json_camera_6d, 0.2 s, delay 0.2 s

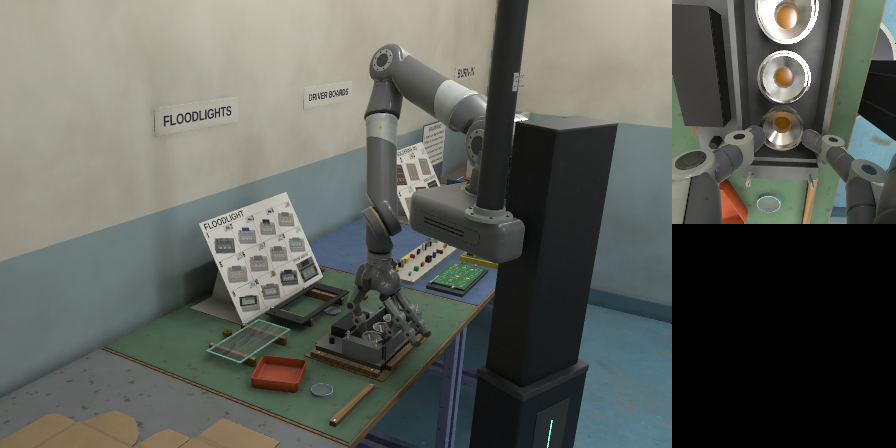R 94 259 1647, -5 96 29, 86 19 -47, 40, tips 0 -33 176, 30 125 157, 0 30 178, -30 124 157. Base. Camera 830, 4 -95 -31
{"arm": {"position": [0.094, 0.259, 1.647], "rotation": [0.507, -0.227, 0.832, 0.861, 0.186, -0.474], "gripper": 0.040, "thumb": [0.000, -0.033, 0.176], "index": [0.030, 0.125, 0.157], "middle": [0.000, 0.030, 0.178], "ring": [-0.030, 0.124, 0.157]}, "base": [0.000, 0.000, 0.000]}

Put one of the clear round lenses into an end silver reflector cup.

{"arm": {"position": [0.093, 0.225, 1.667], "rotation": [0.506, -0.228, 0.832, 0.861, 0.186, -0.473], "gripper": 0.034, "thumb": [0.000, -0.030, 0.175], "index": [0.030, 0.124, 0.157], "middle": [0.000, 0.026, 0.177], "ring": [-0.030, 0.124, 0.158]}, "base": [0.000, 0.000, 0.000]}
